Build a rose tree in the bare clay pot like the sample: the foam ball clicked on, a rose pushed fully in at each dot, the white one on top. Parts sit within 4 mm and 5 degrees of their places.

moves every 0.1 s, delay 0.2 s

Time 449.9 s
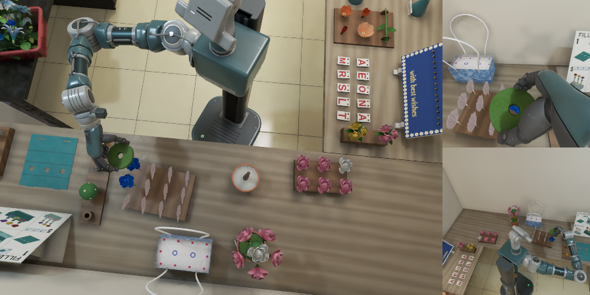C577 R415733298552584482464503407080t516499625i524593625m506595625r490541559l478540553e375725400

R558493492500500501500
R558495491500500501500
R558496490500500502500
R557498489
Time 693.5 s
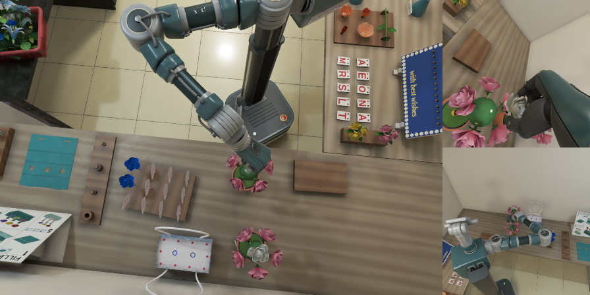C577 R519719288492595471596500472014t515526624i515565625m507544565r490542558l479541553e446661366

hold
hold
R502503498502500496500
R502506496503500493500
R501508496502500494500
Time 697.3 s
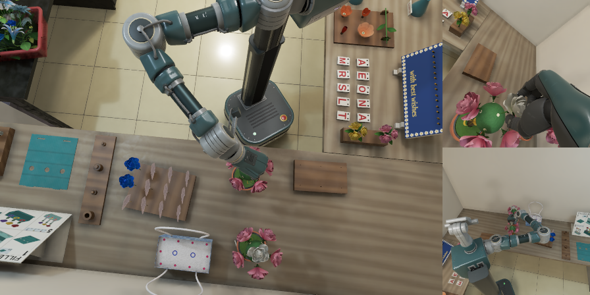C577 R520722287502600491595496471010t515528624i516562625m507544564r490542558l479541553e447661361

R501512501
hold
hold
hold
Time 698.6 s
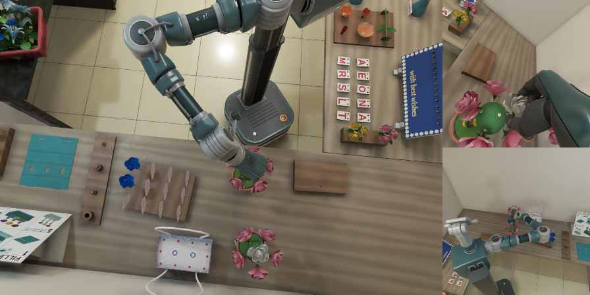C577 R520727286503600491595495471010t515528624i516562625m507544564r490542558l479541553e448661358

hold
hold
R500501504497500499500e497503507
R500501505494500498500t501507498
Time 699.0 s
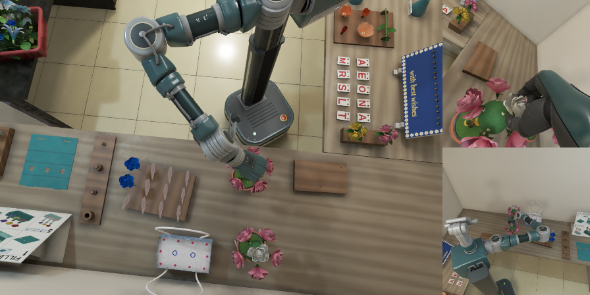C577 R520729286503600491595495471011t515528624i516562625m507544564r490542558l479541553e448661358

R500502505494500499500
R500503503
R501504501
R501504500
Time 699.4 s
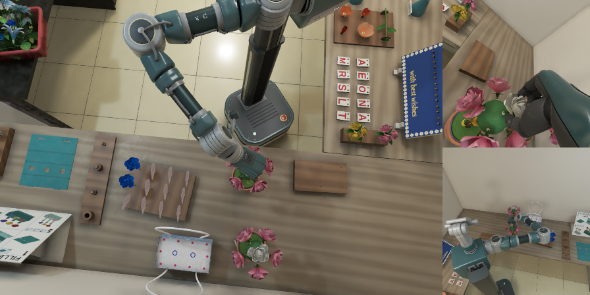C577 R520730287504599485595492471010t516528624i516562625m507544564r490542558l479541553e447662361

hold
hold
hold
Rt500504500i500495499
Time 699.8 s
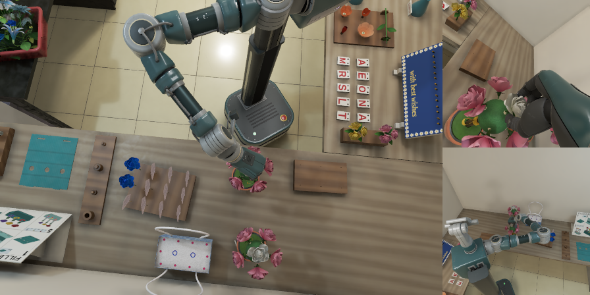C577 R520731287504599485595492471011t515528624i515562625m507544564r490542558l479541553e447662361

Rt500501500i500498500
Rt500499500i500501500
Ri500501500
Rt500498500i500502500
Rt500498500i500502500
Rt500494500i500507500m500500501r500499501l500499501
Rt500489500i500513500m500501504r500500502
Rt500486500i500515500m500500506r500497504l501498503
Rt500491500i500511500m499499506r500497504l501498503
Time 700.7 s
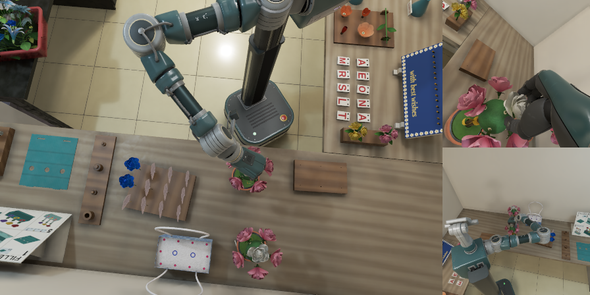C577 R520731287504599485595492471022t515521624i515571626m507545565r490542559l478541553e447662361

Rm499500506r500498504l501498503
R501501501m499500507l500500502
Rm500501507r500500502l500500502
Rm500500507
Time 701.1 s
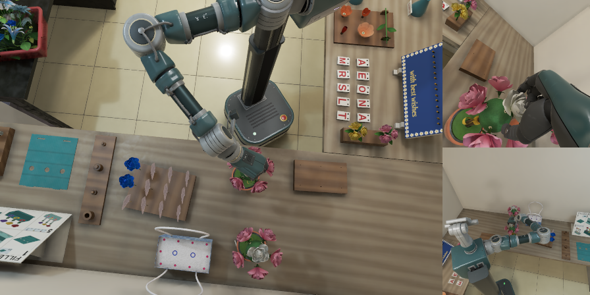C577 R520731287504599485595492471037t515511624i515582626m506544574r490539564l479539557e447662361

Rm500500505r500501501l500500502
Rr500501501
Rm500500503r500501501
Rm500501501
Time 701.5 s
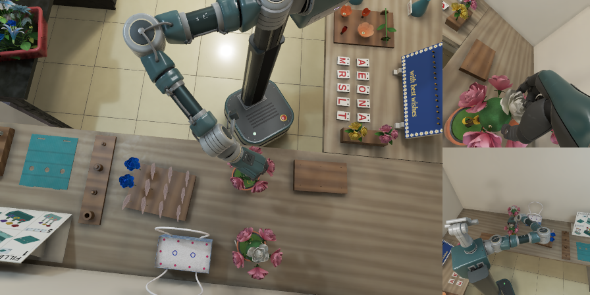C577 R520731287504599485595492471036t515511624i515582626m506544579r490540566l478539559e447662361

Rm500501500
Rm500501499
Rm500500499
hold
Rm501499499
Rm501499498
Rm500499497
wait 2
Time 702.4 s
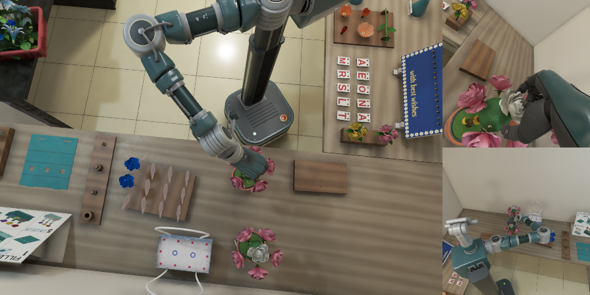C577 R520731287504599485595492471036t515511624i515582626m507543576r490540566l478539559e447662361

hold
hold
hold
R501498502
R501496502498500500500
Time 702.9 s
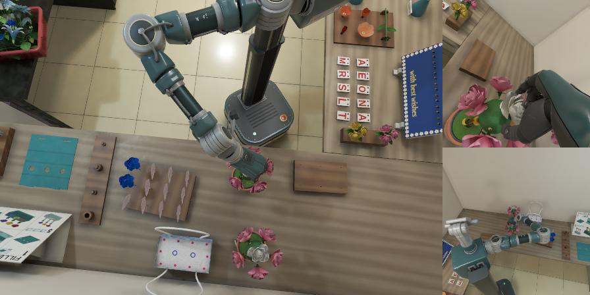C577 R520731287504599485595492471036t515511624i515582626m506543575r490540566l478539559e447662361

R501497502495500501500
R501499503492500503500
R501500504489500504500
R502500504486501505500
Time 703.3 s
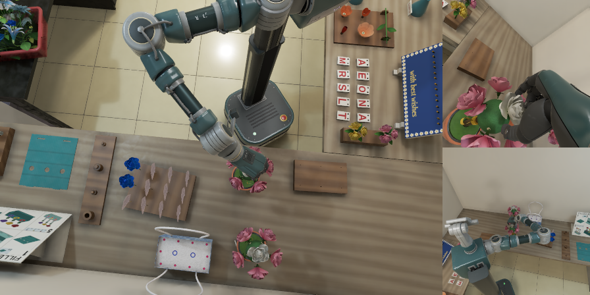C577 R520731287502598479596492472036t515511624i515582626m506543575r490540566l478539559e447662363

R502501505483501506500e496498513
R502501505483500506500
R502500504484500505500
R502501504487500504500
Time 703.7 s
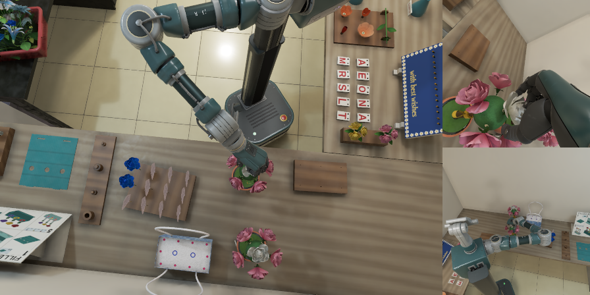C577 R520731287495591459596493472036t515511624i515582626m506543575r490540566l478539559e445660368

R502500503490500503500
R502500502493500502500
R502501501496500502500
hold
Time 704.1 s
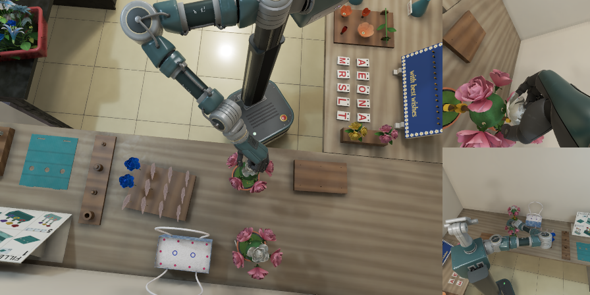C577 R520731288491584446596493473036t515511624i515582626m506543575r490540566l478539559e445663371

hold
hold
R502496502t500495500i500505500
R502492504
R503488506
